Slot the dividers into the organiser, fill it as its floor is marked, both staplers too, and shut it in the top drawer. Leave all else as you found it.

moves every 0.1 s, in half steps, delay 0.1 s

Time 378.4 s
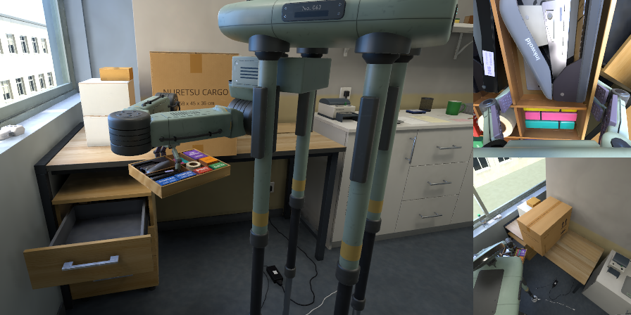C520 R441609507498600502430498572108e442551415

B502502503
hold
hold
hold
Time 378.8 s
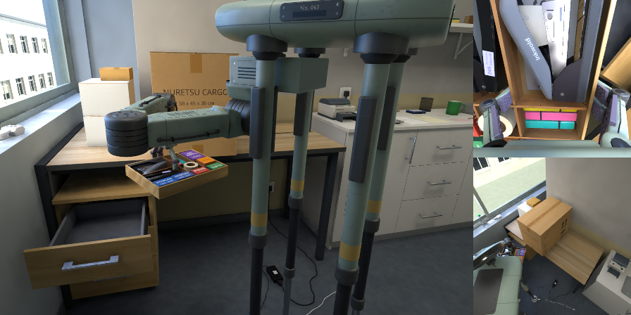C520 R440609505498600502430498571108e441551414

hold
hold
R500500500500500500500
hold
hold
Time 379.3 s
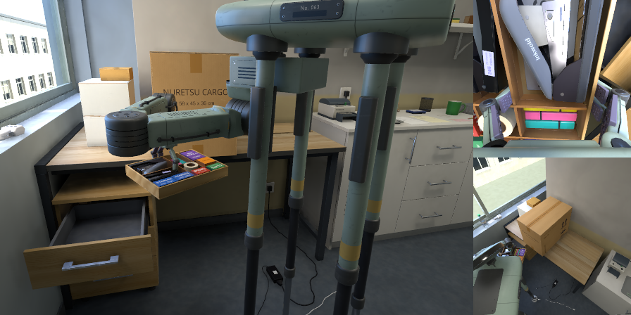C520 R440609506497600503430496571108e442551414

hold
R476490501496504496500
R449490503496510496500
R434492504497514497500
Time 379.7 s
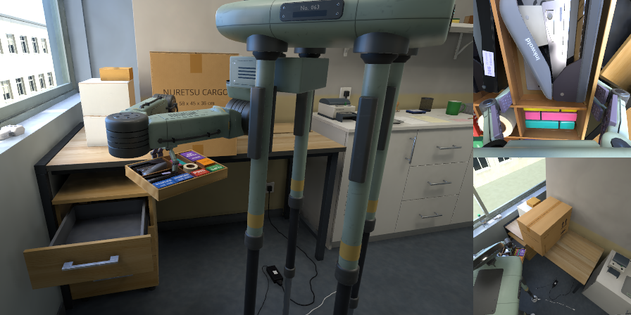C520 R438610506497600503431495572108e442552414

R428492504497514497500
R426490506497512497500
R426490506497512497500e483488523
R425492504497512497500e482486524
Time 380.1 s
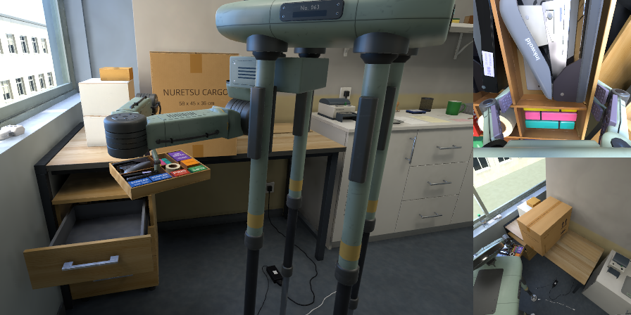C520 R423609507498600503440496580108e440553416

R428490504496512499500
R425490504496512499500
R426490506496512499500
R424490506497514500500
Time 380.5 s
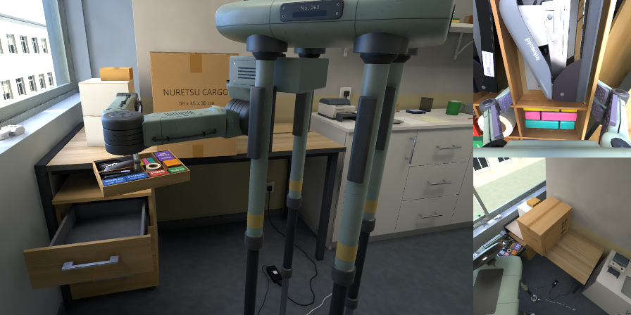C520 R404609508498600504450496586108e436553422

R426488506497514500500e479488535
R428490504496512499500e477484540
R428490504496512499500e476488544
R425488504494512500500e476486549
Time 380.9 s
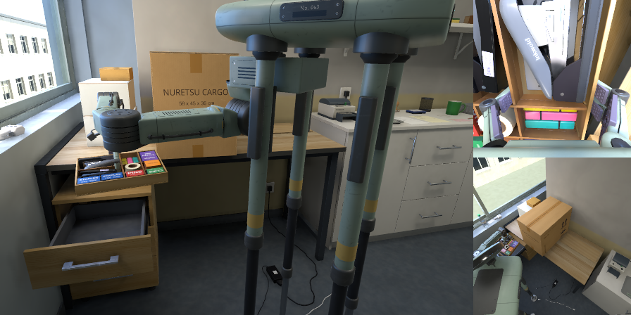C520 R390609509499600504459495591108e433552427

R426488506494512500500e476490552
R426490506496514501500e477488554
R431498504497512500500
R445522501494508500500
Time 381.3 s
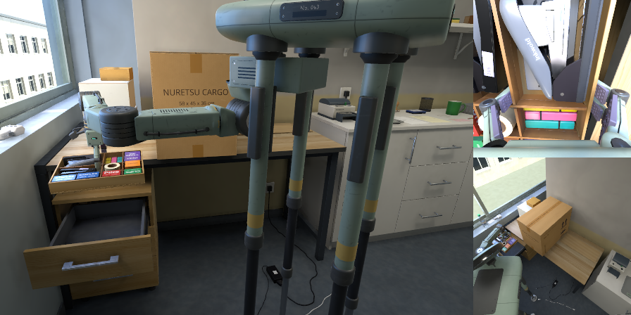C520 R373609511499600504470496595108e429552436

R467548501494504500500
R484566501
R496572499e499526513
R501574499
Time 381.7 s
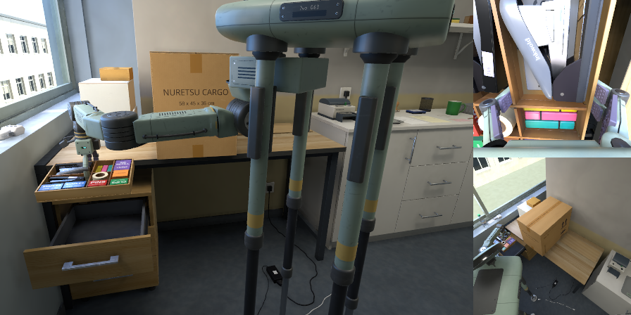C520 R365623511499600505474495597108e427559442

R501572499
R503570500
R501562501
R503554503
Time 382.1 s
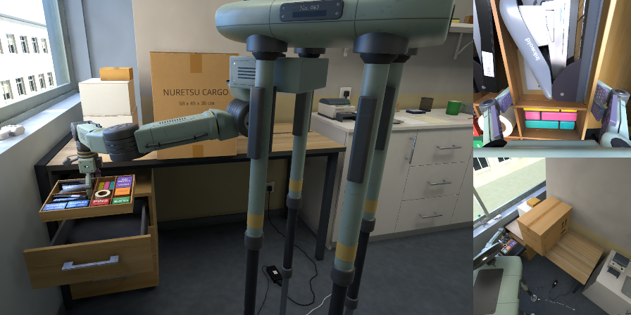C520 R365638511499600505474495596108e428566443

R500544503e497514523
R500544503e496510524
R500542503
R501542504
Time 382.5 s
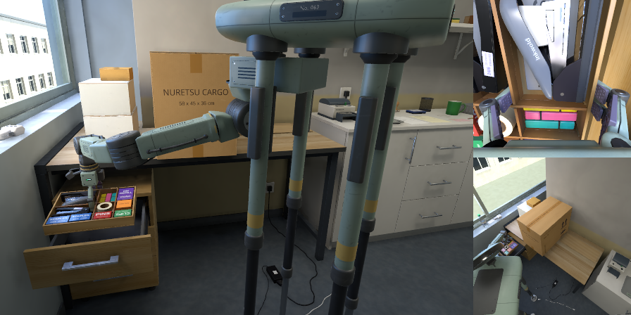C520 R364651512499600505474495596108e428572446

R499540504
R500542506
R501540504
R500538503
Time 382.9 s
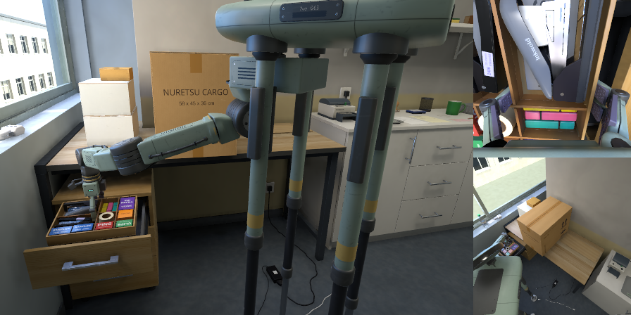C520 R364663514499600505474495596108e429578450

R499530501
R501514501
hold
hold
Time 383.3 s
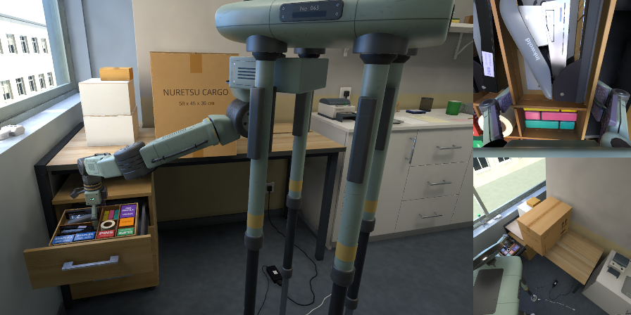C520 R364671514499600505474495596108e429583454

hold
hold
hold
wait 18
R503510500
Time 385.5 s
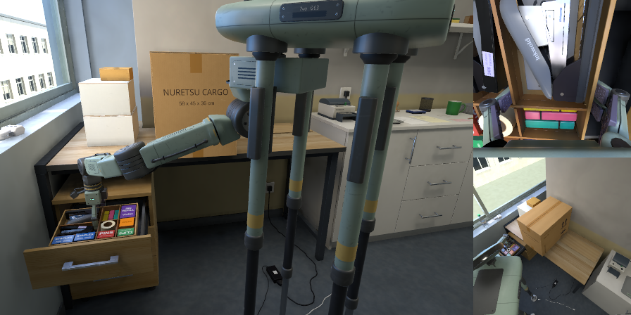C520 R364671514499600505474495596108e429583454

R503532500e500508525
R504546499e501512530
R501544499
R501548499
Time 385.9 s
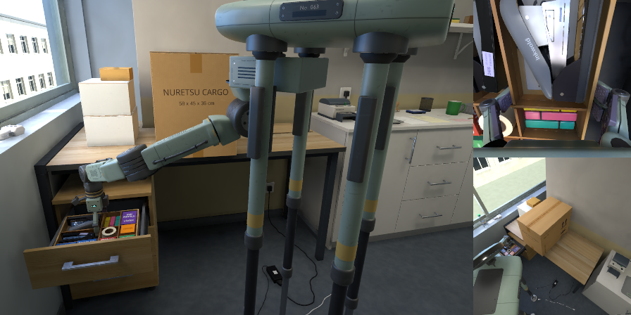C520 R364680514499600505474495596108e430585457

R500548500
R500538500
R500530500
R501518499
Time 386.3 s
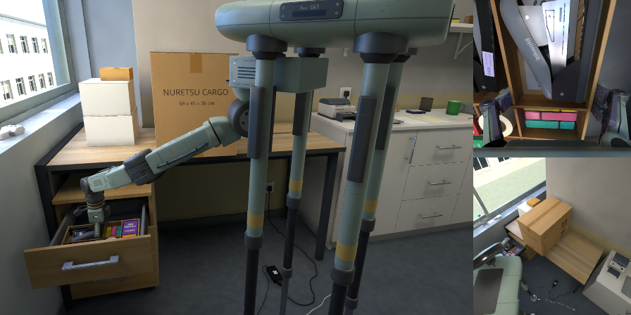C520 R364692514499600504474496596108e432592464

R501516501
R501518501
R501520501
R501514499
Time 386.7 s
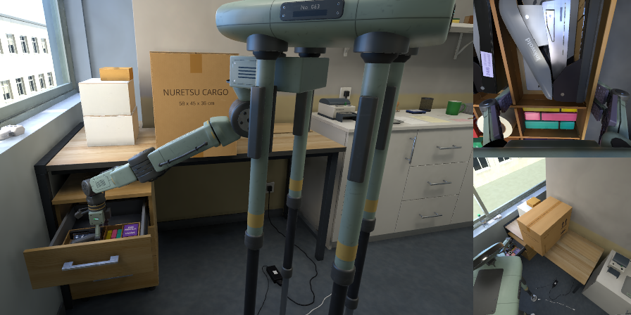C520 R364695514500600499474501597108e433593472

hold
hold
hold
hold
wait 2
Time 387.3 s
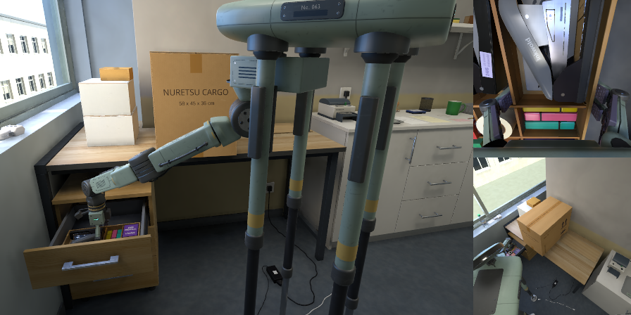C520 R364695514500600500474500597107e433593472

hold
hold
R501510499
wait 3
R501510499504500501510
R501510499504500501508
hold
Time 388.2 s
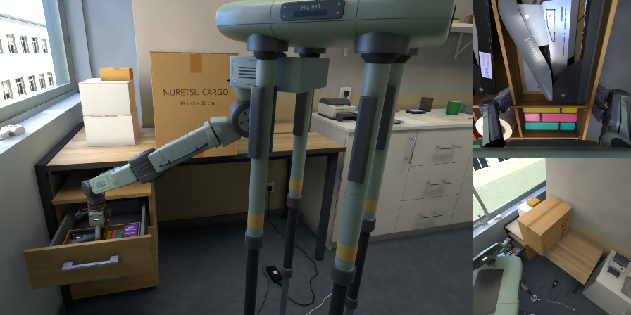C520 R364696514500600500474500597110e433593471

hold
R501496501
R501484501503500500500
R500470500
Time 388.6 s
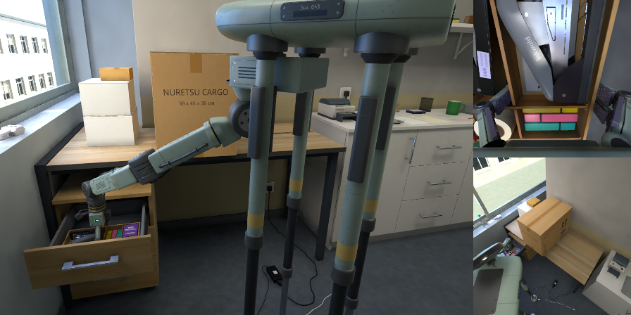C520 R365695514500600502474498597116e433594470

R501462499e489478469
R501462499
R500460500
R500452500
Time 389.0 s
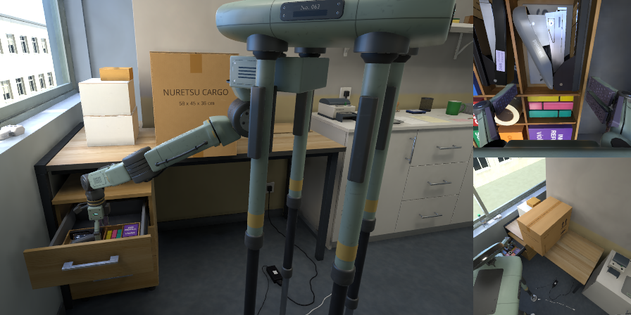C520 R365687514499600503474497597116e431590463

R500436500
R500434500
R499440501
R500460500e493478487
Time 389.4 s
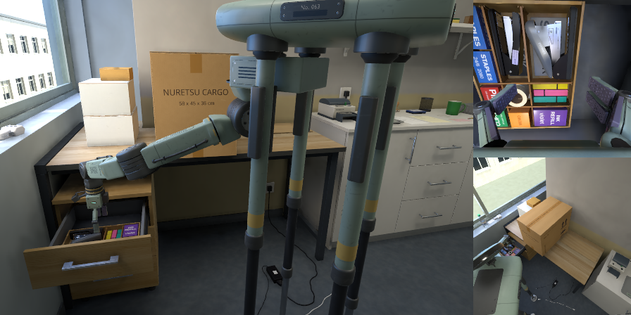C520 R365674514499600503474497597116e430584457

R500480500e494484494
hold
hold
hold
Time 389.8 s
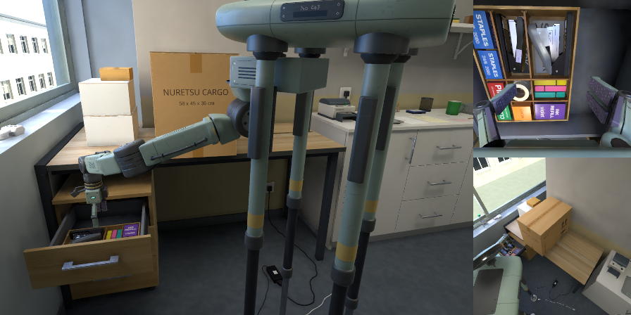C520 R365670514499600503474497597116e429581455

R500474500500500500460
R500446497500500500460
R503430486501500501460
R509432472504500501460
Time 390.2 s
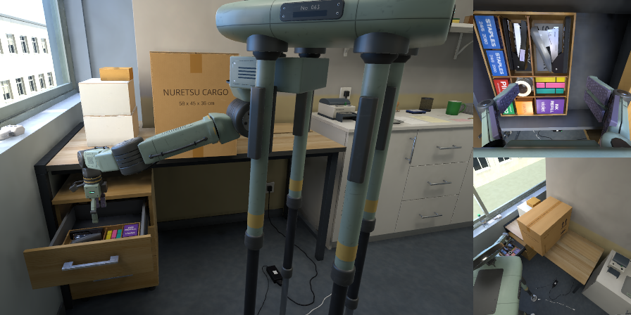C520 R365662514499600503474497597107e428579452

R517452446513500501460e521482411
R523472421521500504460e545500381
R527490405525500506460e565516373
R528498404525500506460e575522383
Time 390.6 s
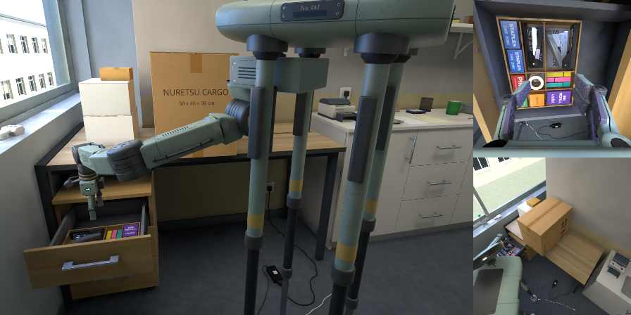C520 R369653500496599514474486596072e433575434

R528502404525502506460e581526397
R530502405525502506460
R528500407524500504460
R528500407524500504460
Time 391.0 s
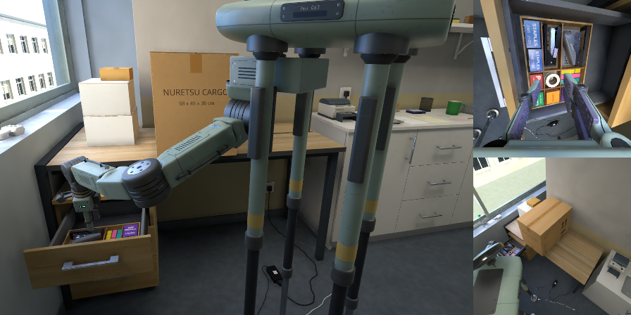C520 R375653479491594532476466591035e451581410

R527500405524500504500
R528504404524500504500e585528458
R526516418523502506500e572530473
R521530434520500506500e559536489
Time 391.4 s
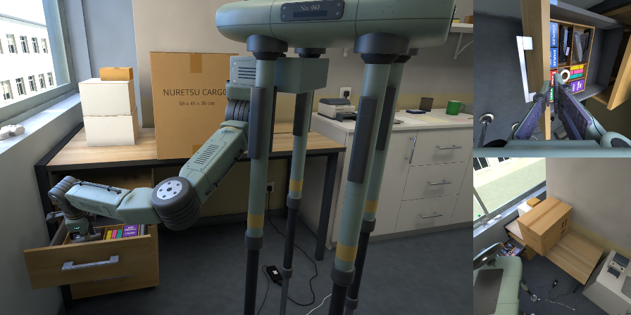C520 R381653459487586549478449583000e471588398

R514544458511500503500e534534503
R507554479e508526511
R501556496e497522514
R499546501500500500500e494518514
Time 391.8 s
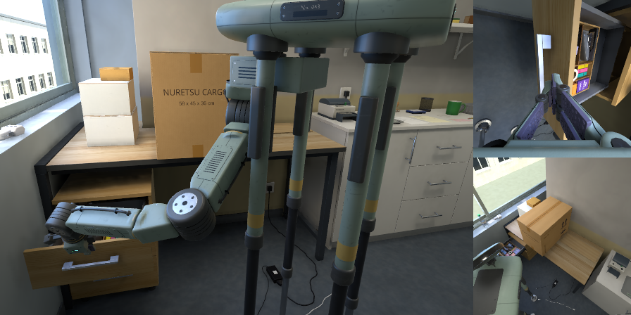C520 R384663451486582556479443579000e479595398

R499526501
hold
hold
hold
R496500513
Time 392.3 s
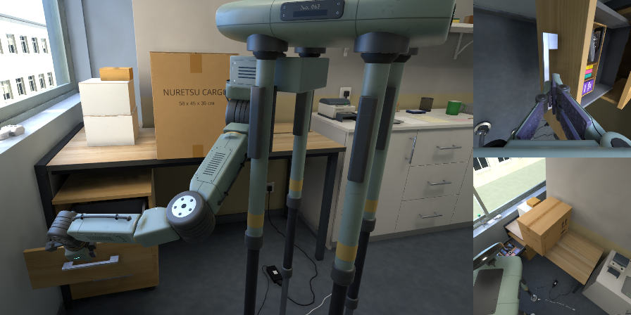C520 R384668451485582556480442579000e479597400

R494500525
R494500531
R491500531
R487500544
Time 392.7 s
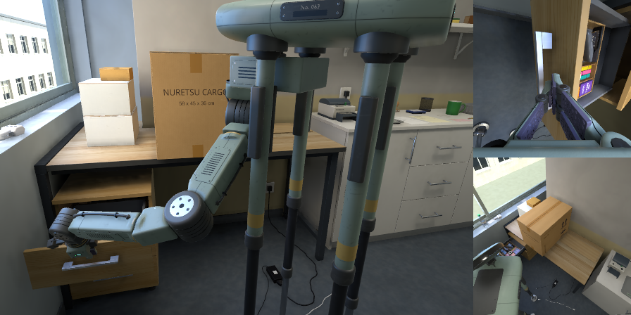C520 R383668455486582556480443579000e477598401

R484500558
R480500582e460500523
R477500590
R476500592
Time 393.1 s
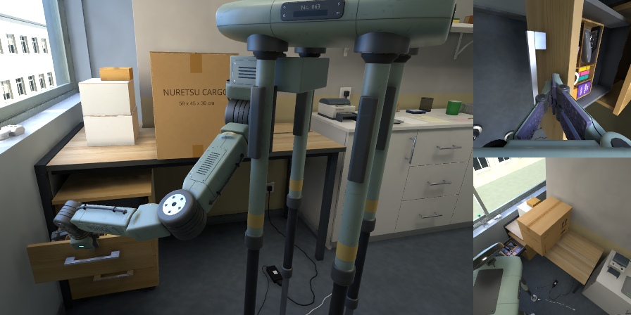C520 R379668467485582555479443579000e472598404

R476500595
R477498593
R477498593e449498542
R477498596
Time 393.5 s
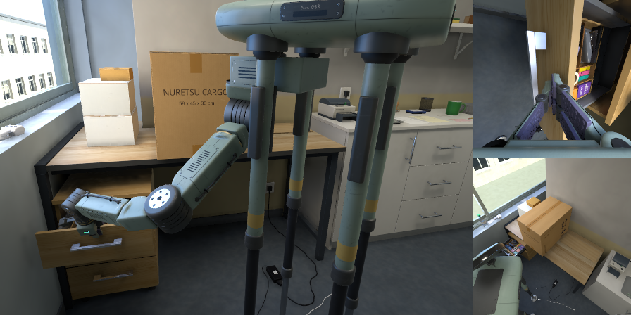C520 R374668486486582555479443580000e462599412

R477498593
R476498595
R476498595
R477500590e455494559
